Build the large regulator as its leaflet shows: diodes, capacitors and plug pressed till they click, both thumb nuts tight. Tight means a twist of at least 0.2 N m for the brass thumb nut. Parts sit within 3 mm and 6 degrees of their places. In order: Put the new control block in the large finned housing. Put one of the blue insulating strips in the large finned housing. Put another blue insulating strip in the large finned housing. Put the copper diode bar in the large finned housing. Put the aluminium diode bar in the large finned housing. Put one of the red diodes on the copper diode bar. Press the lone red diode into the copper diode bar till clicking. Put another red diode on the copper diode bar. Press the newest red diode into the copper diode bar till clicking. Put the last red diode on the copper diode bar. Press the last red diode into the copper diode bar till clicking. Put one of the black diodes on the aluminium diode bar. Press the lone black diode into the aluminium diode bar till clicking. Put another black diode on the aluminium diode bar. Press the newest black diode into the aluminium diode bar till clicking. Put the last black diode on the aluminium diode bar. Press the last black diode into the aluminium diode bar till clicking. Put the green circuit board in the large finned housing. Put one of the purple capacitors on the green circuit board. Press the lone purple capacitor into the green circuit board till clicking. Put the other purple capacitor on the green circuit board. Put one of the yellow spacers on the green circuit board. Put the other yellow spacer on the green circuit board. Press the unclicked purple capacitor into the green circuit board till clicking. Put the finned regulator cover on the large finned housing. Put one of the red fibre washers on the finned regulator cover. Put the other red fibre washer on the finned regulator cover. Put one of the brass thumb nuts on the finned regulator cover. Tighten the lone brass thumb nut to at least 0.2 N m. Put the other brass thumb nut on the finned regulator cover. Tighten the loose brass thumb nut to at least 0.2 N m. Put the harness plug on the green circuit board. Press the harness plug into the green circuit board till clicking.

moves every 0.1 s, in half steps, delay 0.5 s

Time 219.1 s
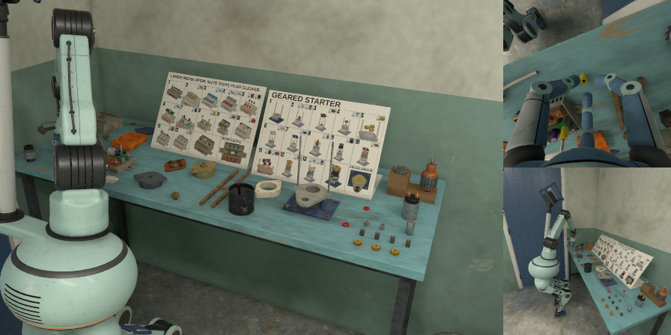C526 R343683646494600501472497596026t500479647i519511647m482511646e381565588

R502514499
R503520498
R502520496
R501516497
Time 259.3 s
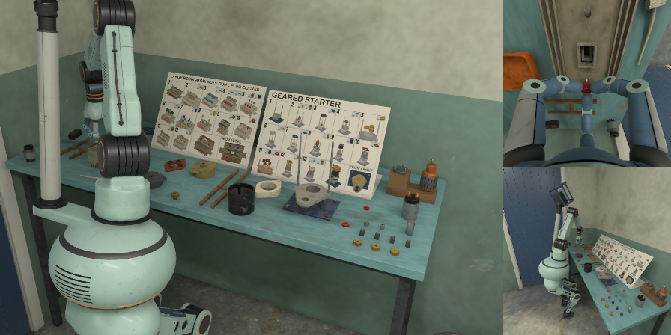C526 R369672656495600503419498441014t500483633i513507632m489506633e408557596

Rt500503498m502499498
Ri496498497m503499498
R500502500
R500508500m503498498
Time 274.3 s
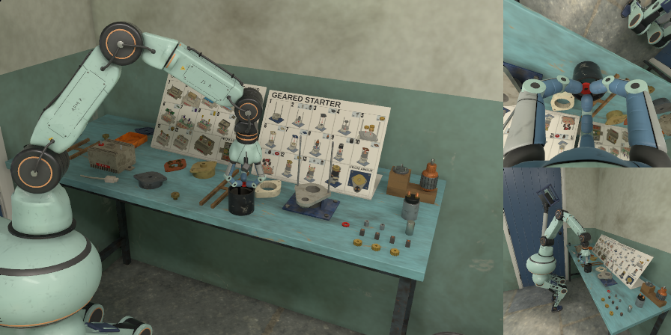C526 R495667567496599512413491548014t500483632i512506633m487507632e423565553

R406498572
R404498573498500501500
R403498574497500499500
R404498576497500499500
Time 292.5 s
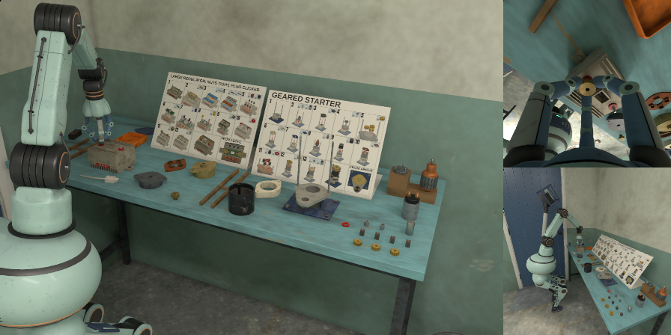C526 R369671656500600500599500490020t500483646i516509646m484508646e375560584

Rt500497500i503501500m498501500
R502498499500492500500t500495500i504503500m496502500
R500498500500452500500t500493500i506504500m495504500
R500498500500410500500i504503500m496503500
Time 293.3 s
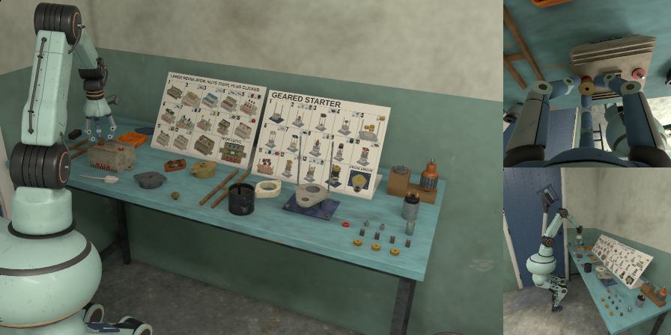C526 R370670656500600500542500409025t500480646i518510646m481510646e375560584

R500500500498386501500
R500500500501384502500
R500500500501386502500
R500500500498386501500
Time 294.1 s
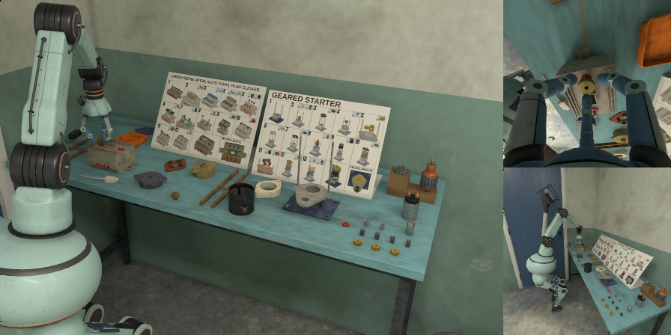C526 R370670656500600500588500548036t500474646i523513646m477513646e375560584

R500500500500384500500
R500500500500386500500
R500500500498386501500
R500500500498386501500
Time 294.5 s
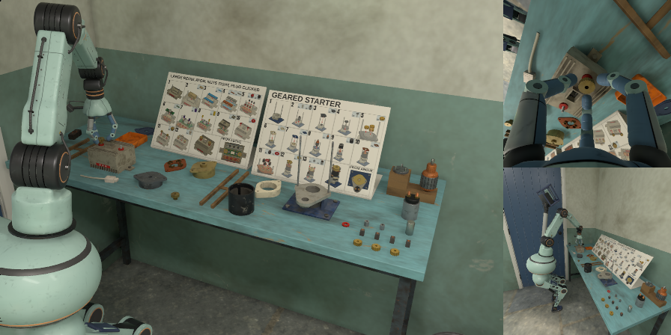C526 R370670656500600500532500595036t500474646i523513646m477513646e375560584

R500500500500386500500
R500500500500386500500
R500500500500388500500
R500500500500384500500
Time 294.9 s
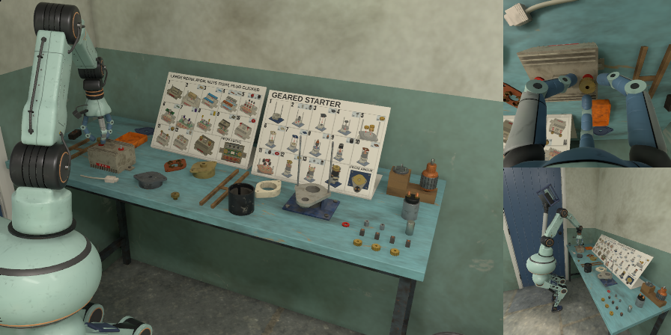C526 R370670656500600500440500580036t500474646i523513646m477513646e375560584

R500500500500386500500
R500500500500386500500t500504500i497499500m504498500
R500502500498386501500i497499500
R500504500498394501500t500504500i497499500
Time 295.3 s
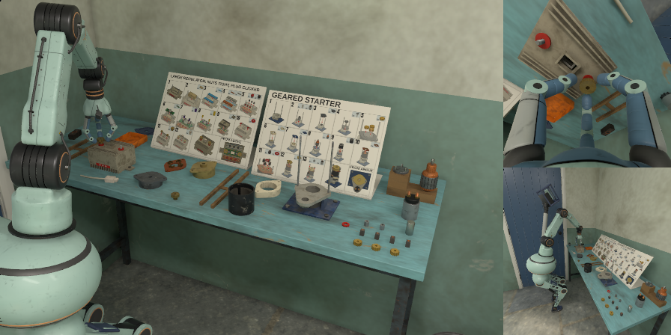C526 R370670656500600500400500507036t500474646i523513646m477513646e375560584

R500502500500436500500t500504500i497498500m504498500
R500500500500476500500t500504500m504498500
Rt500504500i497498500
Rt500499500i497498501m500501500
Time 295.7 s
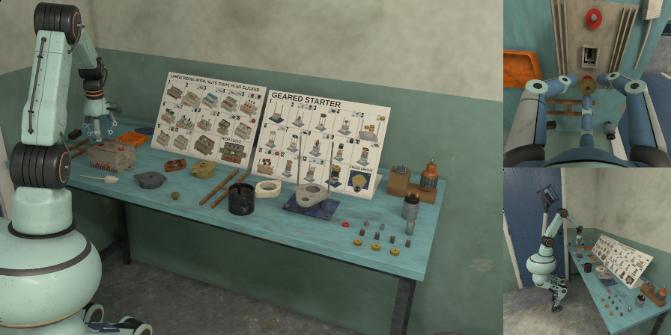C526 R370670656500600500430501429035t500475646i522512646m478512646e375560584

R500502500500510500500t500499500i497498501
R500502500502548499500t500501500i501500500m501499500
R500500500502590499500t500507497i494497496m508495496
R500500500500610500500t500511495i488494493m514491493
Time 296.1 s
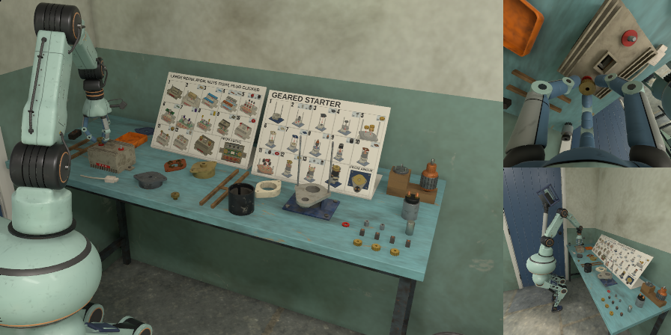C526 R370670656500600500474500403025t500480646i519511646m482510646e375560584

R500500500500616500500t500514494i482491491m518489490
R500498500500614500500t500514493i481491489m519488489
R498498501502614499500t500514493i480491489m519487488
R498498501502614499500
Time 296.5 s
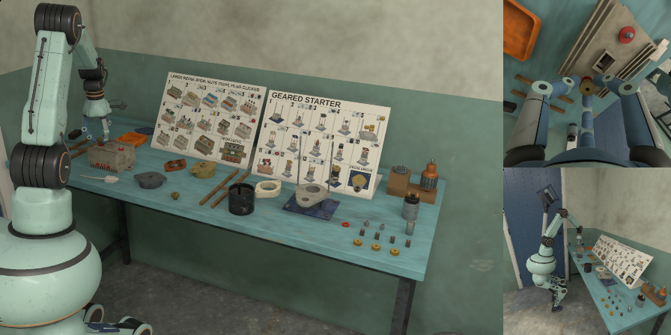C526 R370670656500600500466500406025t500480647i517509647m482511647e375560584

R499498503500614500500
R499498503500614500500i480493489m518487489
R499498503500614500500
R501498502500614500500
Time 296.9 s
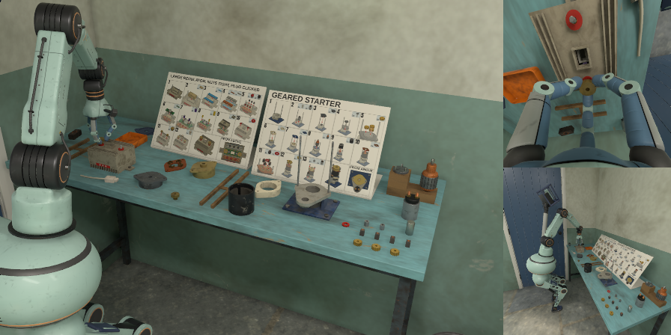C526 R370671655500600500405500470020t500483646i517507646m484511646e375560584

R501498502502614499500
R501498502502614499500
R501498502500614500500
R502498503500614500500
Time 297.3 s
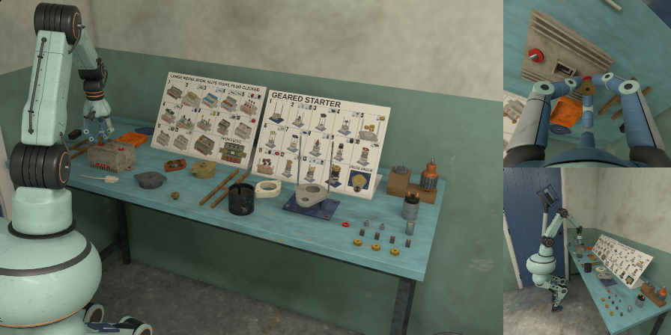C526 R370671655500600500415500552020t500483646i517507646m485510646e375560584

R502498503502616499500
R501498502502616499500t500515493i480494490
R503498501500616500500
R503498501500614500500
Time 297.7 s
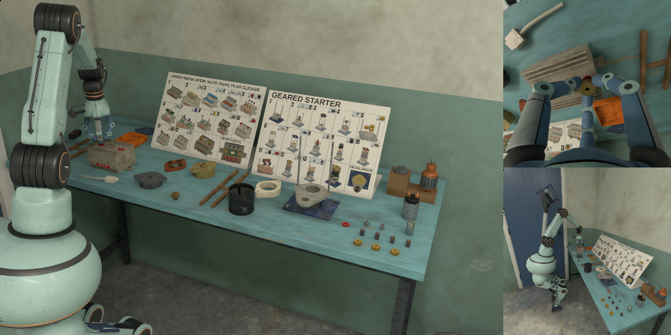C526 R369671655500600500484500599020t500483646i517507645m484510646e374560584

R503498501502614499500
R503498501502614499500
R503498501500614500500
R502498499499614498500
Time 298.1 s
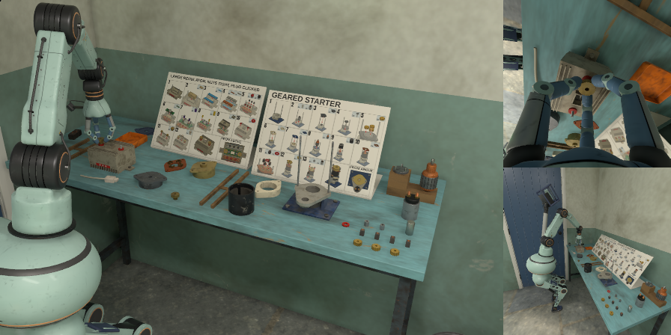C526 R369671655500600500564500577020t500483646i517507645m484510646e374560584

R502498499499614498500
R502498499502614499500
R502498499502608499500t500511495i486495493m515491492
R502498499500568500500t500504498i495498498m506497497
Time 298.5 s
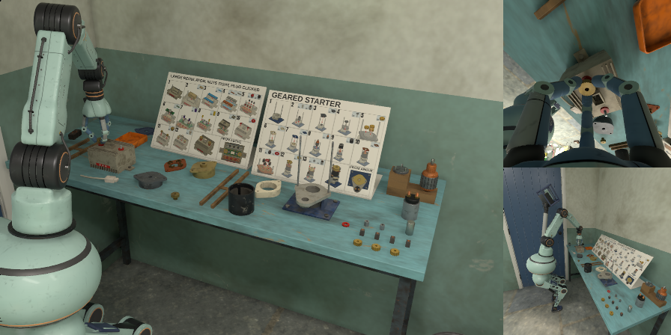C526 R369671656500600500600500502020t500483646i516507645m484509646e375560584

Rt500499500i501500500m499500500
Rt500497500i503501500m498501500
R500498500499492498500t500495500i504502500m496502500
R500498500500452500500t500493500i505504500m495503500
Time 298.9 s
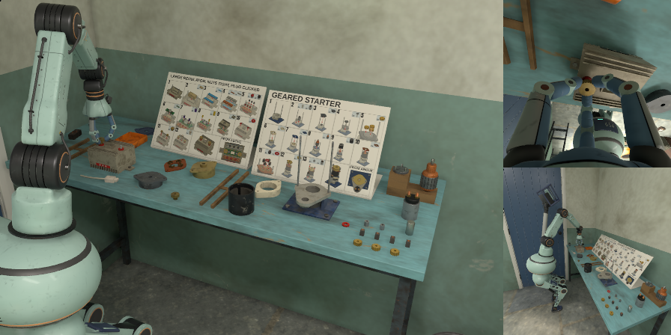C526 R370671656500600500567500426020t500483646i516508645m483509646e375560584

R500498500500410500500m496502500
R500498500500390500500i502503501m498501500
R498498501500386500500
R500500500498384501500
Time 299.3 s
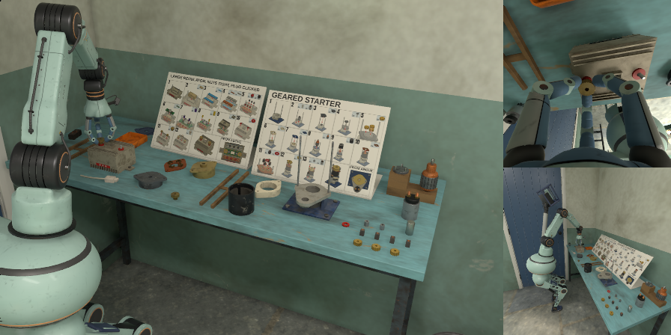C526 R370671656500600500542500409024t500481646i518508646m481510647e375560584

R500500500498384501500
R500500500501388502500
R500500500501386502500
R500500500500386500500
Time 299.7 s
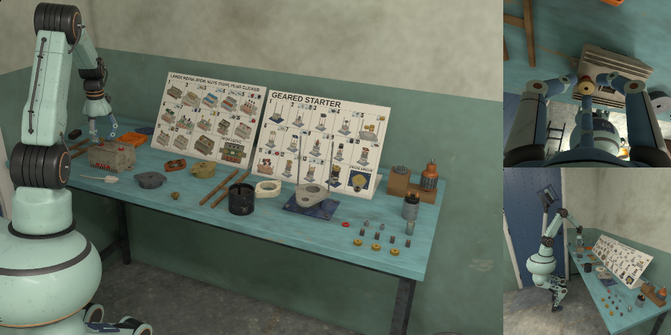C526 R370670656500600500583500445035t500474646i522512646m477513647e375560584

R500500500500386500500
R500500500498386501500
R500500500498386501500
R500500500500388500500
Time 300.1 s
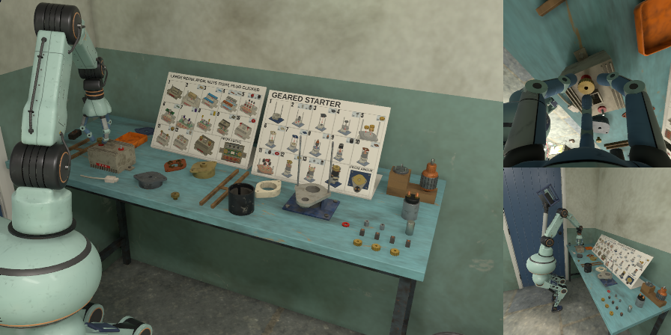C526 R370670656500600500596500528036t500474646i522513647m477513647e375560584

R500500500500386500500
R500500500500384500500
R500500500500388500500
R500500500500386500500
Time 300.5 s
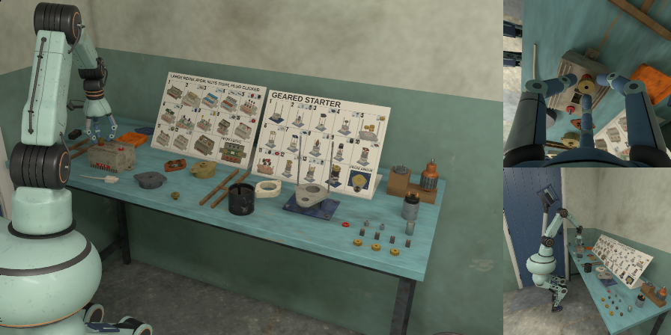C526 R370670656500600500551500586036t500474646i522513647m477513647e375560584

R500500500498388501500
R500500500498386501500
R500500500500384500500
R500500500500386500500
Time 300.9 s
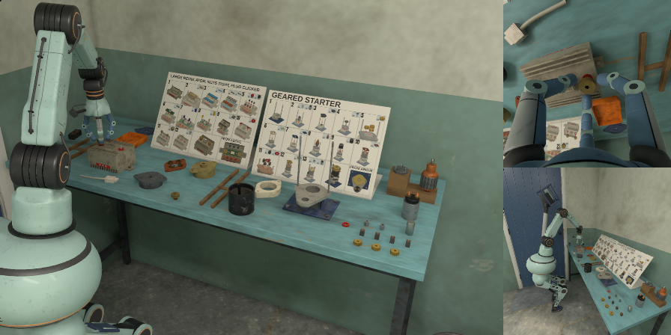C526 R370670656500600500458500591036t500474646i522513647m477513647e375560584

R500500500500388500500
R500500500500386500500
R500500500500384500500t500504500i495498500m505498500
R500502500500386500500
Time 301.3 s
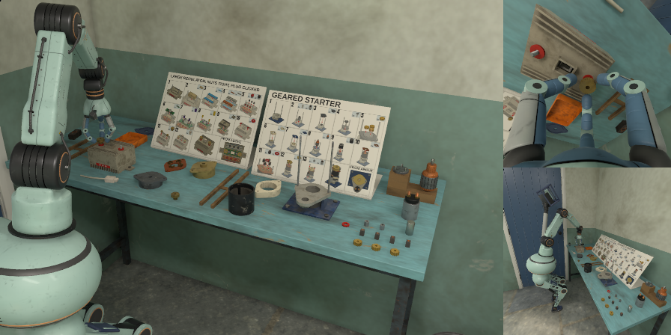C526 R370670656500600500408500538036t500474646i522513647m477513647e375560584

R500504500500392500500t500504500i495497500m505498500
R499504498500434500500t500504501i495497500m505497500
Rt500504501i495497500m505497500
R500500500t500505500i500500499m501499499
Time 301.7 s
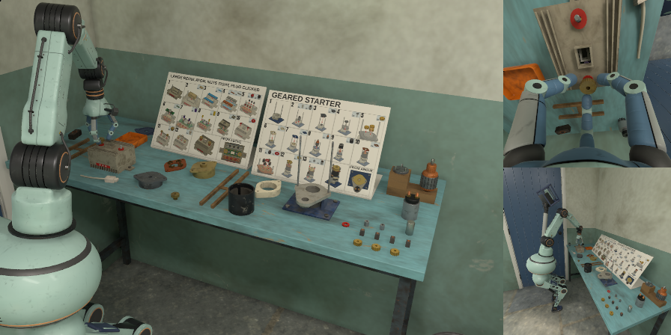C526 R370670656500600500416500445036t500474646i522513647m477513647e375560584

R501500502500500500500t500506499i500500499m500500499
Rt500505498i493496497m507496497
R500500500t500509496i484491493m516491493
R499500498500508500500t500514492i478487487m523487487
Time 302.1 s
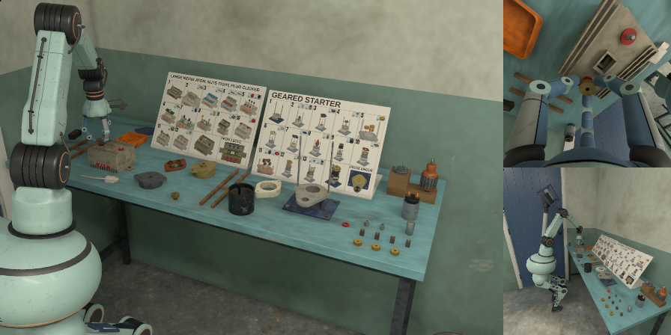C526 R370671656501600500472500404026t500479646i517510647m482511647e374560584

R500500500500548500500t500515492i478488487m523487487
R500500500500590500500
R500498500500610500500i477491488
R500498500500612500500m521486487
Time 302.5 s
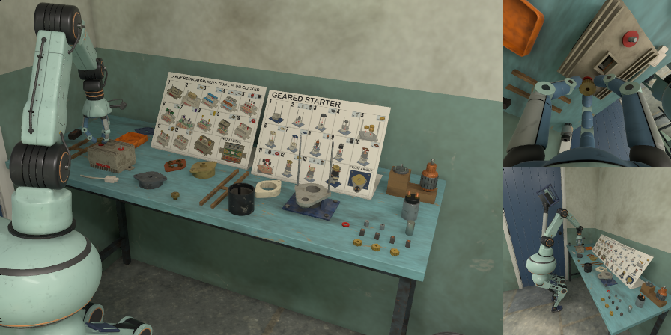C526 R370671656501600500474500404023t500482647i517510647m482511647e375560584

R500500500502616499500
R499500503502614499500
R499498503500614500500
R499498503500612500500
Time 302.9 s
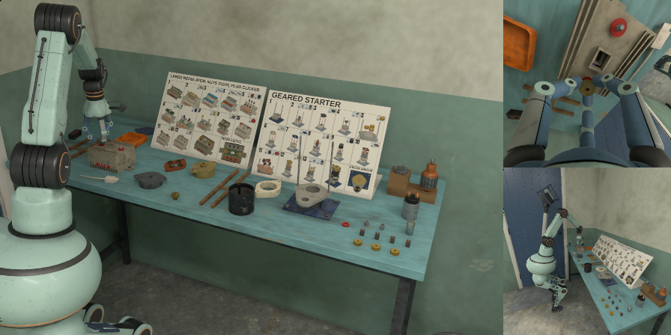C526 R370671656501600500442500419020t500483646i516507646m485510647e375560584

R501500502500612500500i476491487
R501500502502616499500
R501498502501614497500
R501498502500612500500i476492487
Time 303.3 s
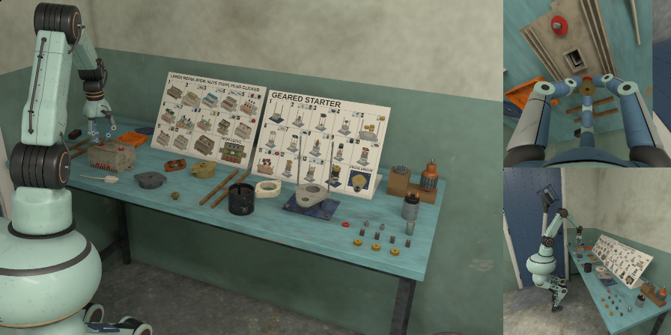C526 R370671655500600500400500491020t500483646i516508647m484510647e375560584

R502500503500614500500
R502500503500614500500
R502498503502616499500
R503498501501614497500
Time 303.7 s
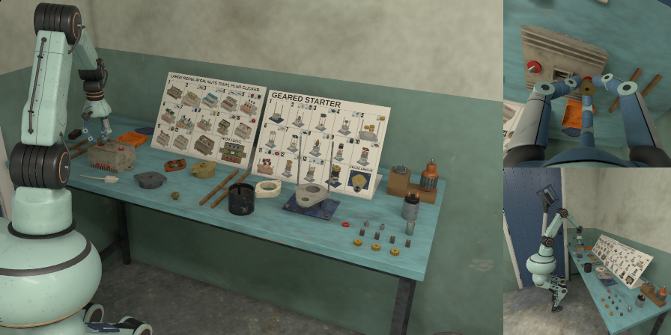C526 R369671655500600500428500569020t500483646i516508647m484509647e375560584

R503500501499612498500
R503500501500614500500
R503498501502616499500i477493487m522488487
R503498501502614499500
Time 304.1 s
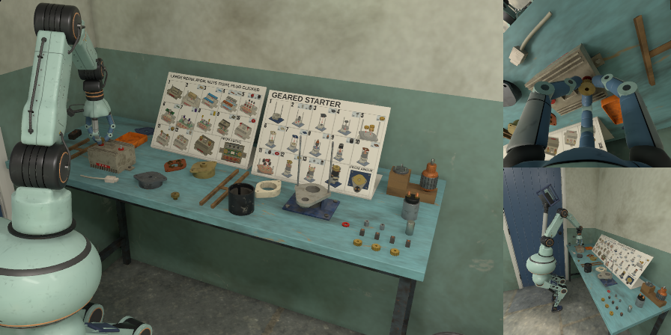C526 R369671655500600500494500600020t500483646i516508647m484509647e375560584

R502500499500614500500
R502500499500614500500
R502500499500614500500
R502498499499614498500
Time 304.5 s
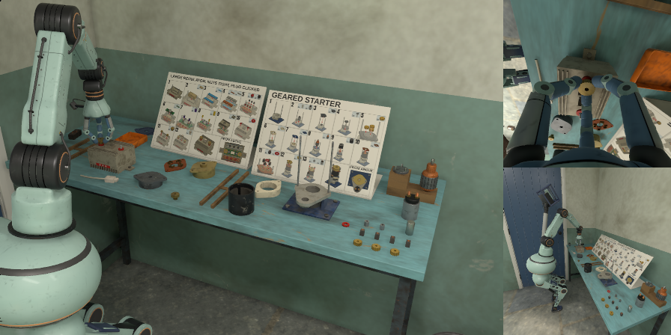C526 R369671656500600500579500561020t500482646i515508647m484509647e374560584

R502498499499616498500
R499500498502606499500t500512495i483494492m517491491
R499498498502566499500t500504498i494498497m506497497
Rt500499500i501500500m499500500
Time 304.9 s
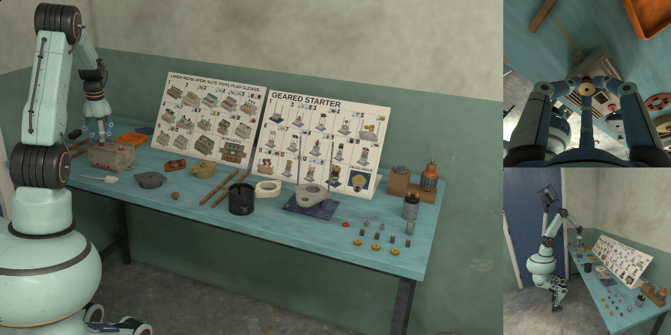C526 R370671656500600500598500480020t500482646i515508646m483509647e375560584

R500498500500504500500t500497500i503502500m497501500
R500498500500492500500t500495500i504502500m496502500
R500498500500452500500t500492499i506504499m494504499
R500498500500410500500t500495500i505503500m496503500
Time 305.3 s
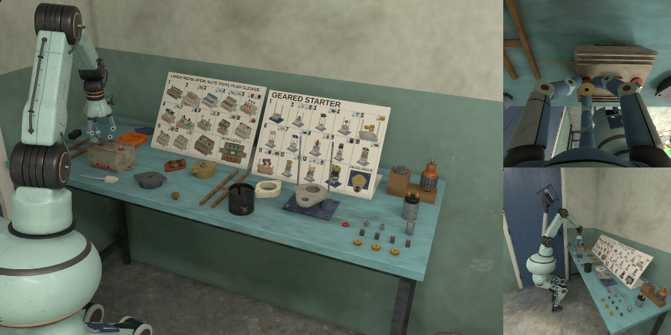C526 R370671656500600500550500414020t500483646i515509646m483509647e375560584

R500498500498390501500m498502500
R500500500498386501500
R500500500500384500500m501500500
R500500500500384500500
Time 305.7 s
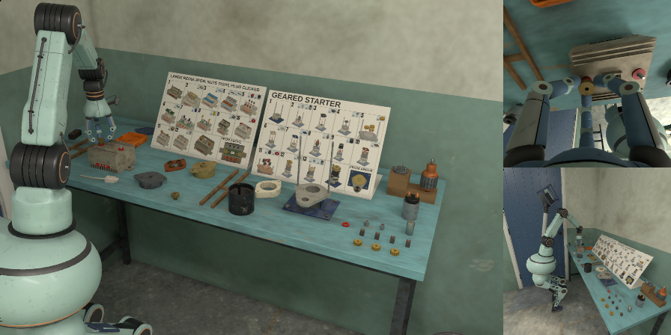C526 R370671656500600500544500410026t500479647i518510647m480510647e375560584

R500500500498388501500
R500500500498386501500
R500500500499386503500
R500500500501384502500
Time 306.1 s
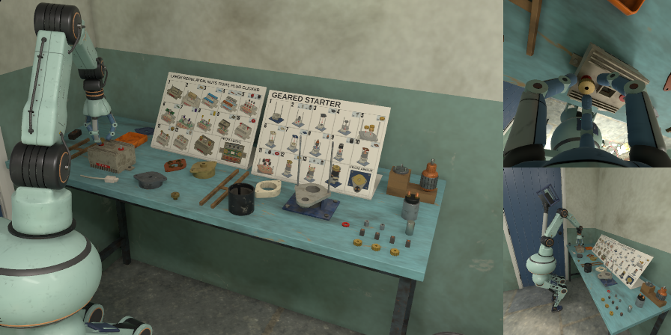C526 R370670656500600500589500454036t500474646i522513647m477513647e375560584

R500500500500384500500
R500500500500386500500
R500500500498386501500
R500500500498386501500
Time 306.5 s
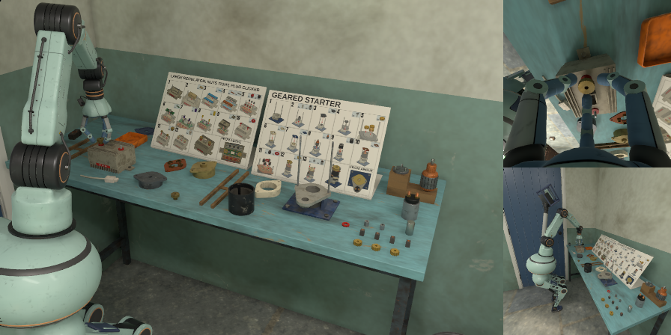C526 R370670656501600500593499537036t500474647i522513647m478513647e375560584

R500500500500386500500
R500500500500386500500
R500500500500386500500
R500500500500388500500
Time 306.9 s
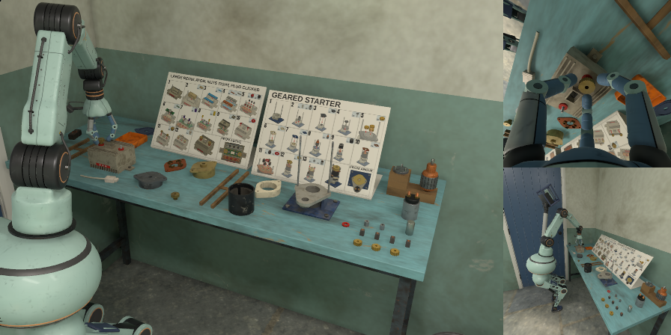C526 R370670656500600500532500595036t500474647i522513647m478513647e375560584

R500500500500386500500
R500500500498386501500
R500500500498384501500
R500500500500386500500
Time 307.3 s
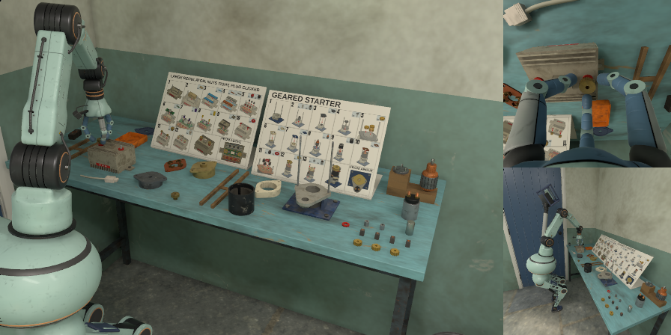C526 R370670656500600500439500580036t500474647i522513647m478513647e375560584

R500500500500386500500
R500500500500386500500t500505500i495498500m505497500
R500502500500386500500
R500504500500396500500t500505500i495497500m505497500
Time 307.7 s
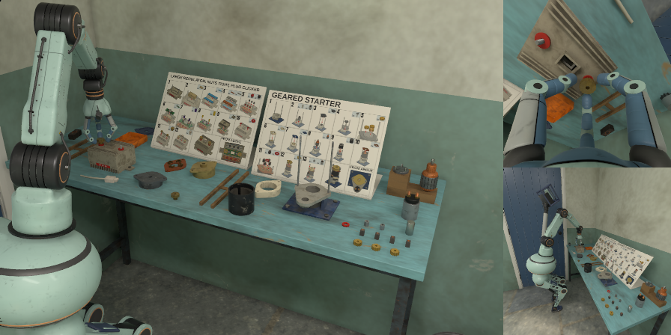C526 R370670656500600500400500507036t500474647i522513647m478513647e375560584

R500504500500436500500t500505500i495497500m505497500
R500502500500476500500t500505500i496497500m505497500
R500500500t500505500i498498500m501500499
Rt500503498i495497497m507497496
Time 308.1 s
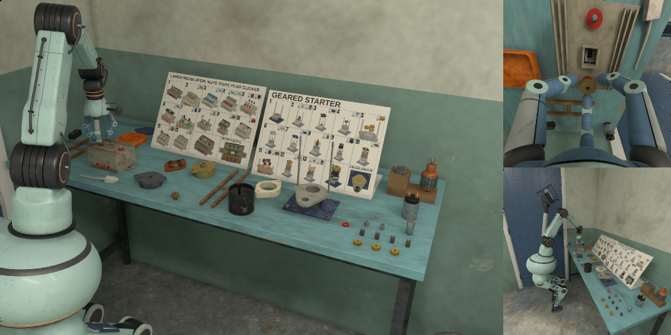C526 R370670656500600500423500436036t500474647i522513647m478513647e375560584

R500500500500508500500t500509495i487492493m515493492
R500500500500548500500t500511494i484491491m517491491
R500500500500590500500i485492492
R500500500500610500500t500511495i483493491m516490491
